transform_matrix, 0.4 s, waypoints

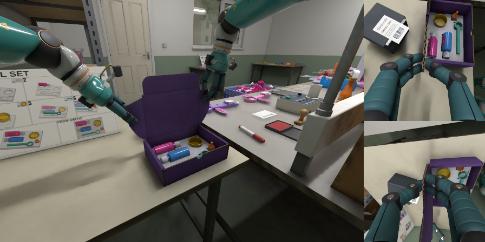R 664 -298 179, 12 21 -97, -98 -11 -15, 0, tips 0 -6 145, 12 8 146, -12 8 146. L 614 -30 144, 15 -60 -78, -97 -24 -1, 0, tips 0 6 145, 12 -8 146, -12 -8 146. Base. Head -20 25. Camera 195 -31 322, 85 -31 -42, -34 -94 0
right matrix: 0.139 -0.983 0.122 0.664 -0.972 -0.112 0.208 -0.298 -0.190 -0.147 -0.971 0.179; gripper: 0.000; thumb: 0.000 -0.006 0.145; index: 0.012 0.008 0.146; middle: -0.012 0.008 0.146
left matrix: 0.186 -0.970 0.155 0.614 -0.762 -0.242 -0.601 -0.030 0.621 -0.006 -0.784 0.144; gripper: 0.000; thumb: 0.000 0.006 0.145; index: 0.012 -0.008 0.146; middle: -0.012 -0.008 0.146
base: 0.000 0.000 0.000
head: -0.349 0.436

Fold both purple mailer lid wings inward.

right matrix: -0.144 -0.979 0.142 0.655 -0.965 0.171 0.199 -0.298 -0.220 -0.108 -0.970 0.179; thumb: 0.000 0.019 0.129; index: 0.012 -0.012 0.136; middle: -0.012 -0.013 0.136
left matrix: 0.400 -0.860 0.315 0.604 -0.674 -0.510 -0.534 -0.033 0.621 0.001 -0.784 0.145; gripper: 0.001; thumb: 0.000 -0.018 0.129; index: 0.012 0.011 0.136; middle: -0.012 0.012 0.136
